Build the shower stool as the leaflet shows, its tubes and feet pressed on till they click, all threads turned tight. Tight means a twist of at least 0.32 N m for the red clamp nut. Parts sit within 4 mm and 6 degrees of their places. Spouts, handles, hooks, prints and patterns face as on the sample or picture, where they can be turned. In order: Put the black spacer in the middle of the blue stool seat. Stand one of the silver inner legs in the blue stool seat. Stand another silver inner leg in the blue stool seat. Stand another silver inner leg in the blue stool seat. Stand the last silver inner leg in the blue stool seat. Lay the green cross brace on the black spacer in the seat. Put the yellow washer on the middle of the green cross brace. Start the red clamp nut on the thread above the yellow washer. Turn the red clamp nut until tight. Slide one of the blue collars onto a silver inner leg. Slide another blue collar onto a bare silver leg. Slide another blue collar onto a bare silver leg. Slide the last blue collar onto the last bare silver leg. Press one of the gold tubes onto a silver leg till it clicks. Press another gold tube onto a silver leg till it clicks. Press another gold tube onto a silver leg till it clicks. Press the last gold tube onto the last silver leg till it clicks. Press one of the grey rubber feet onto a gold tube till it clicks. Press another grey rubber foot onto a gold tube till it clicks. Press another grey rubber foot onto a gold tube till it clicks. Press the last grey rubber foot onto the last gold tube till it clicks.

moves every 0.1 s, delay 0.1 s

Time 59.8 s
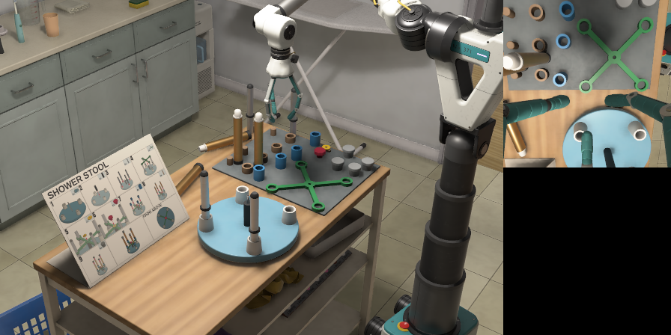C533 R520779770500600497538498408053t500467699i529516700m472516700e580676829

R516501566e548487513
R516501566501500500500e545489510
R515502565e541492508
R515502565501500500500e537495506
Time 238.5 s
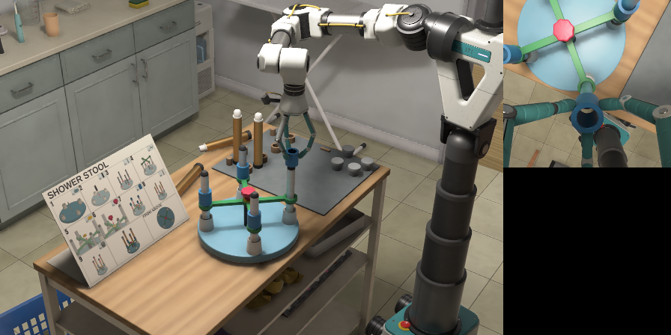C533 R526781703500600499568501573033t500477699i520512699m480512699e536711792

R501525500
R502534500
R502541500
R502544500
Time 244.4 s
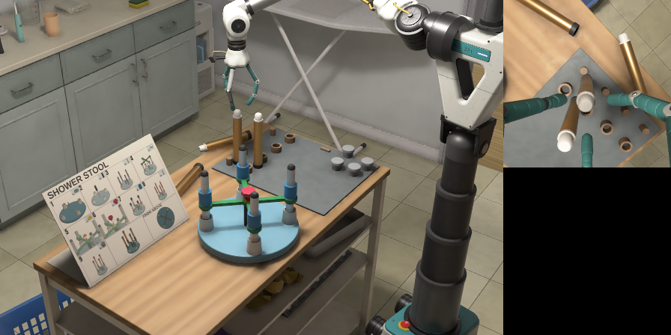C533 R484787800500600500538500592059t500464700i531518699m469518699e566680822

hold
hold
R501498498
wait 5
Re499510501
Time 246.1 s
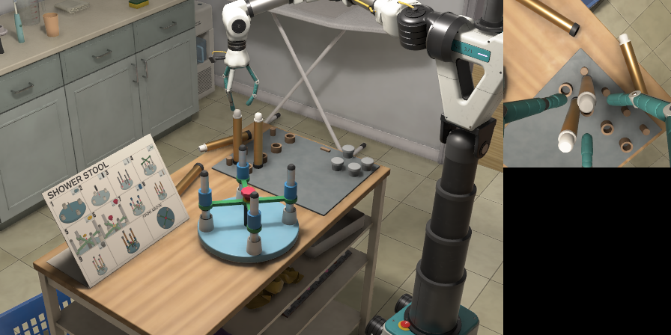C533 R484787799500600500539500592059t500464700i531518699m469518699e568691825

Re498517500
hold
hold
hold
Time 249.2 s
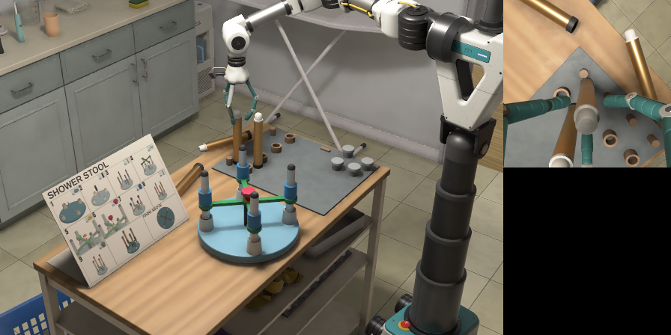C533 R484802799500600500539500592049t500469699i527515699m473515699e565696823

hold
hold
Rt500502500i498499500m502499500
Rt500508500i493496500m507496500
Rt500512500i490494500m510494500
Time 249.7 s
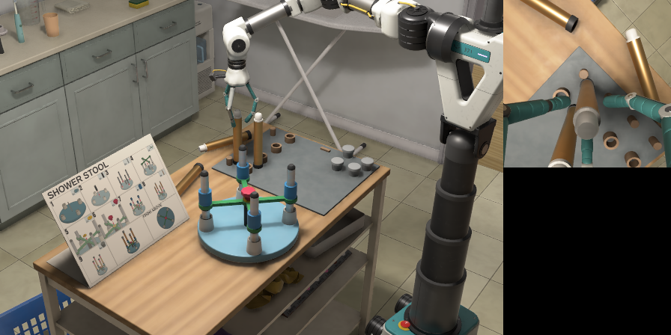C533 R484803799500600500539500592043t500472699i524514699m476514699e565696823

Rt500506500i495497500m505497500
Rt500510497i487493496m513492496
Rt500525490i469482486m531482486
Rt500536484i456475476m544475476
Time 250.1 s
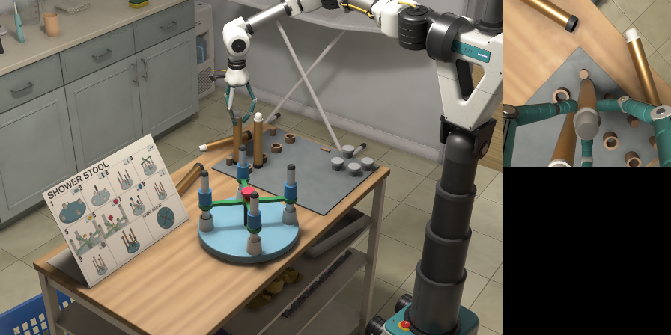C533 R484803799500600500539500592024t500482698i516510698m484510698e565696823

Ri456474476m544475475
Ri456473475m545473475
Rt500533486i455472474m545472474
Rt500534486i454472473m546472473
Rt500535485i453471472m547472472
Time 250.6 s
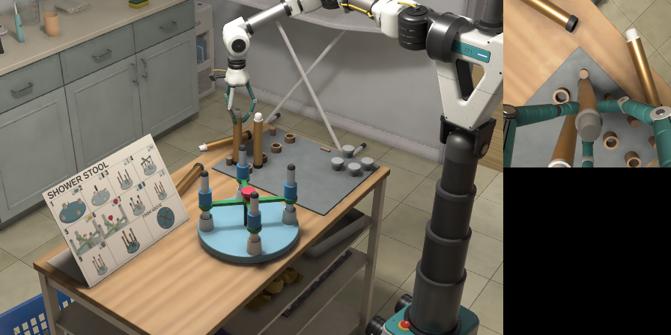C533 R484803799500600500539500592024t500483697i516510698m484510698e565696823

Rt500536484i452471471m548471471
Rt500537484i451471470m549471470
Ri451470470
R502493500e499504501
R502483500
R501469497
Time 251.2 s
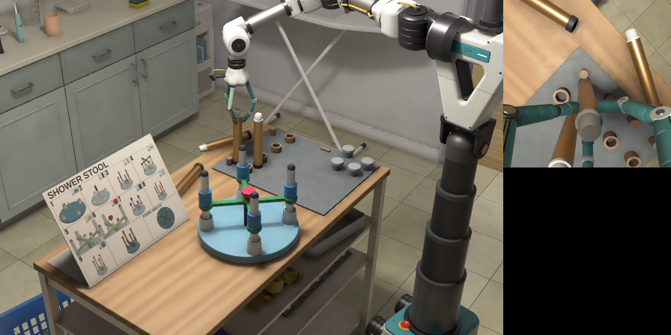C533 R484800800500600500539500592024t500483697i516510698m484510698e565696824

R500455492
R498449481
R495450467
R492457453
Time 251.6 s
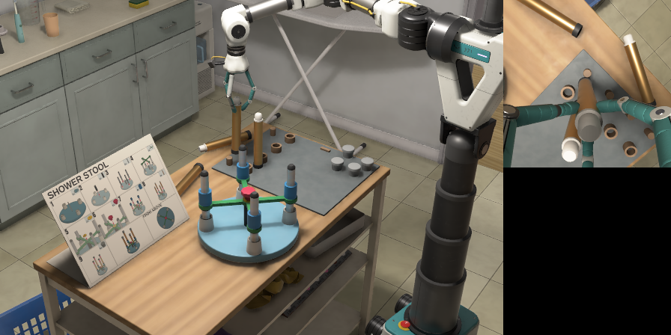C533 R483786794500600500539500592023t500483697i516510698m484510698e567695824

R489463444
R488467439
R488468438
R488468438
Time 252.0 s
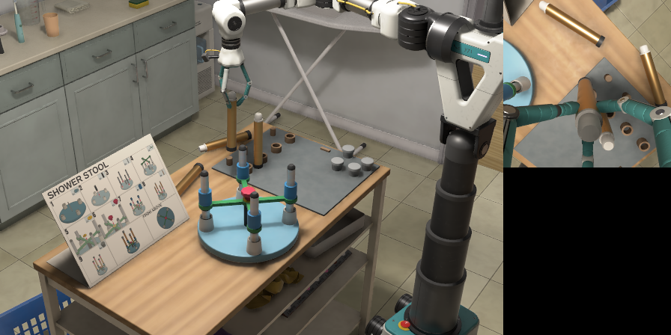C533 R479773772500600500539500592023t500483697i516510698m484510698e558695818

R488468439
R488469439
R489469439
R489469439
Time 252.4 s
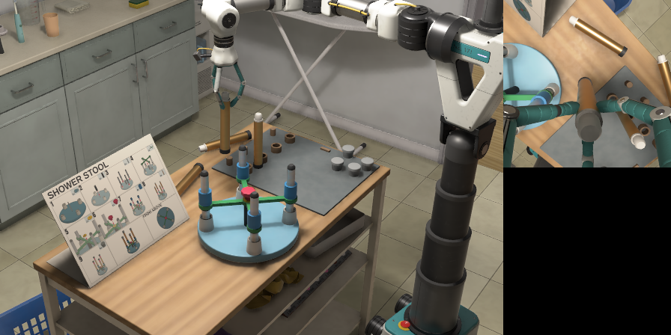C533 R474763751500600500539500592023t500483697i516510698m484510698e546696807

R489468439
R489468439t500536485i450471469m550471469
R489468439
R489468439
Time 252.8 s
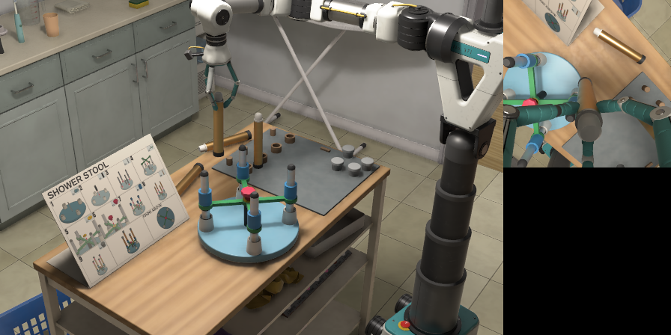C533 R470754733500600500539500592023t500483697i516510698m484510698e535696792

R489468439
R489468439e478481447
R489469440e479478444
R489470442e483480444
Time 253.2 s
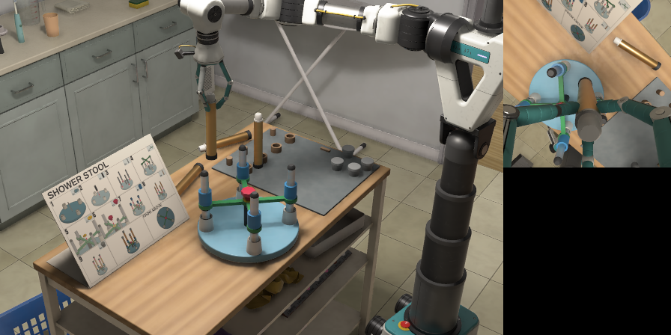C533 R465744712501600500538500592023t500483697i516510698m484510698e527691774

R490475445e486485444
R492487455e490491454
R496501470
R499509485
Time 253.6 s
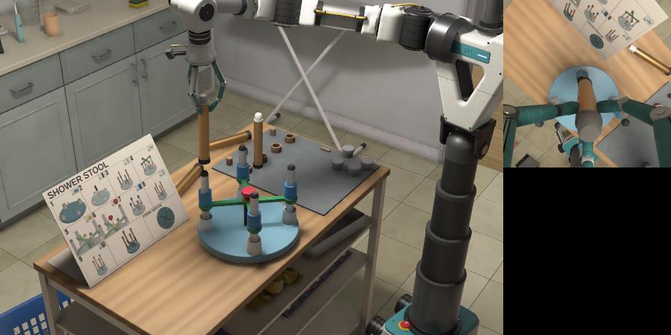C533 R462739695501600500538499592023t500483697i516510698m484510698e523687758

R501509496
hold
hold
hold
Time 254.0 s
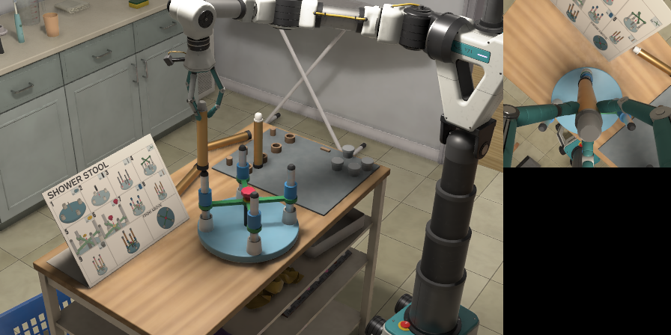C533 R462742694500600500539500592023t500483697i516510698m484510698e523688757

hold
hold
hold
R503498501
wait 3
Rt500535486m550471468
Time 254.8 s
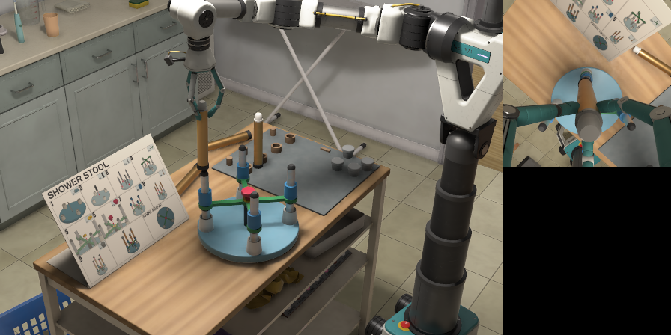C533 R462742695500600500539500592023t500483697i516510698m484510698e523688758

hold
hold
R502502498502500499500
R501505497503500498500
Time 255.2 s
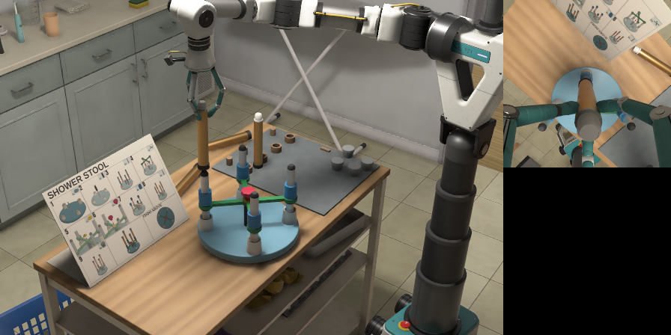C533 R462742695501600501539499592023t500483697i516510698m485510698e523688757

R501508497503500498500
R501508498
R502508500501500500500
R502507500
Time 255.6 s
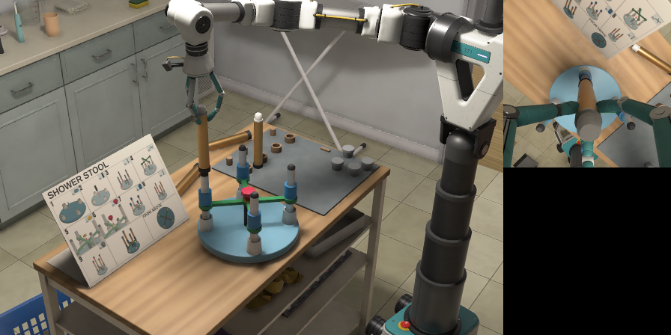C533 R462745694502600503539496592023t500483697i516510698m485510698e522689755

hold
hold
hold
hold
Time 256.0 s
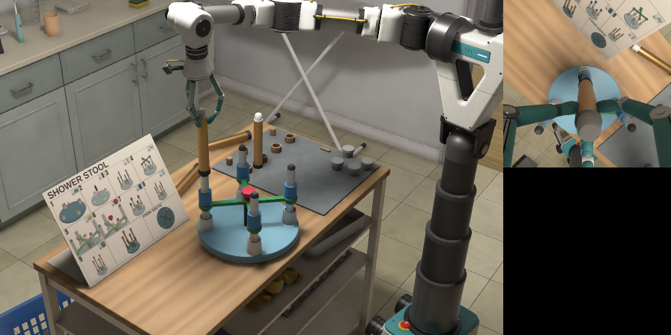C533 R461746694502600503539496592023t500483697i516510698m485510698e522690754

R503508500
R502519500
R502529500
R502532500
R502528500
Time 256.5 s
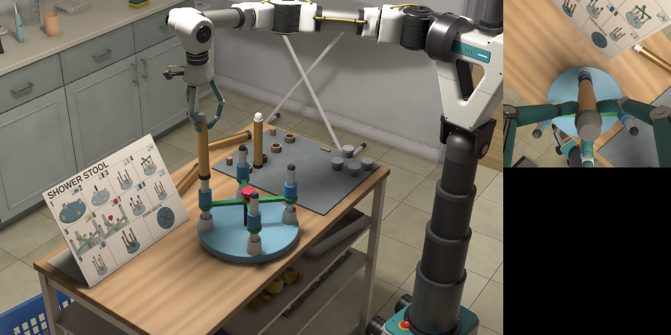C533 R461753694502600503538496592023t500483697i516510698m485510698e522693755

R503521500
R503515500
R503513501t500535486i449471468m550471468
R502512500
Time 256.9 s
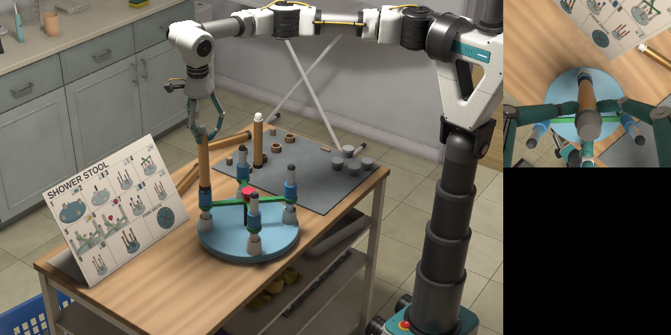C533 R462761694502600503538496592023t500483697i516510698m485510698e522696756

R502511500
R502512500
R501513501
R500513501t500539482i452472471m548471471
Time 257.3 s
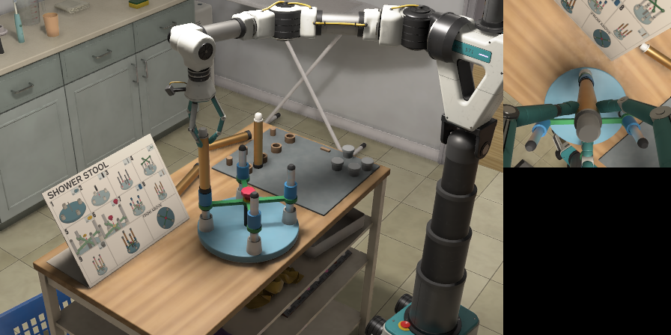C533 R462763693502600502539497592023t500483697i516510697m485510698e522697756

hold
hold
hold
R501507502
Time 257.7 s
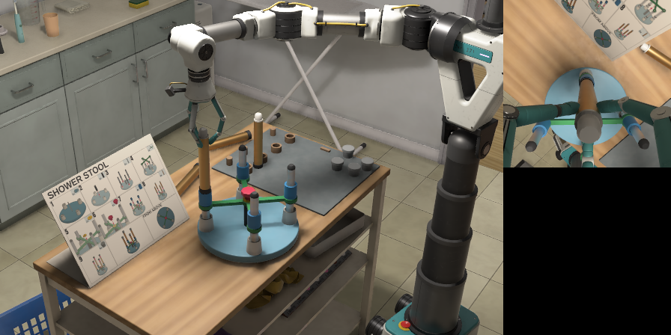C533 R462763693502600502538497592023t500484697i516510697m484510698e522697756

R501502502
R501498502
R501495502
R502495501
